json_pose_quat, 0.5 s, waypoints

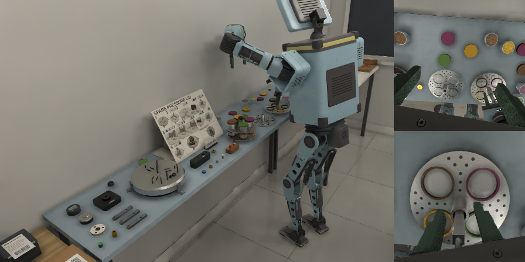R 320 -14 61, 7 5 -100, 59 -80 1, 42. L 471 200 337, 0 0 -100, 14 -99 0, 110. Base. Camera -1194 1572 895, 77 -47 -43, -55 -83 -7
{"right": {"position": [0.320, -0.014, 0.061], "rotation": [0.010, -0.949, -0.312, -0.042], "gripper": 0.042}, "left": {"position": [0.471, 0.200, 0.337], "rotation": [0.002, -0.997, -0.073, 0.000], "gripper": 0.110}, "base": [0.000, 0.000, 0.000]}

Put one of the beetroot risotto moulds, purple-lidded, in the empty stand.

{"right": {"position": [0.335, -0.018, 0.168]}}
